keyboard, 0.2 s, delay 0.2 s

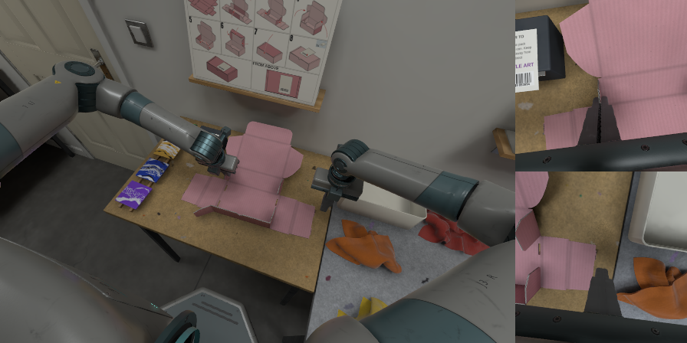R 226 695 351, 0 100 0, 94 0 -33, 0. L -107 732 513, 11 94 33, 95 0 -31, 2. Base. Camera 791, 1 82 58, 100 -1 0

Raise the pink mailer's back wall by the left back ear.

R> d2 f26 w2 L> a3 f7 s11 i12 l4
